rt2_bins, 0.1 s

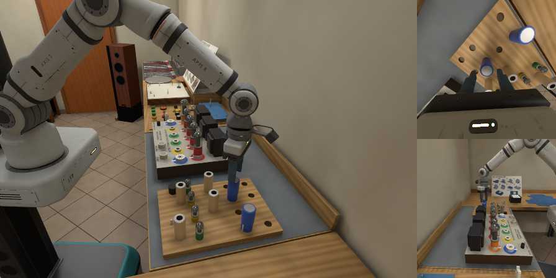R 671 -54 121, 0 0 -100, -41 -91 1, 47. Base. Camera 589 -606 532, 0 88 -48, 100 2 3

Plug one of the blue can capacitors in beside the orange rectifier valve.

0 128 128 119 128 128 128 145 128 128 128
